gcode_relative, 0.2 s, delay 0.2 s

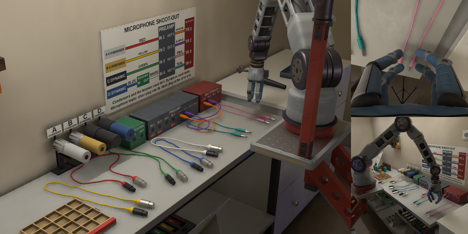R 593 -372 99, 0 0 -100, 31 -95 0, 24, tips 18 -20 147, 18 20 146, -18 20 146, -18 -20 147. Base. Camera -308 1359 866, 56 -72 -41, -79 -62 0

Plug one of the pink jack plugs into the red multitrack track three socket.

G91 G1 X-3.8 Y-5.2 Z-9.3 A0.0 B-0.3 C-4.0 S24.0
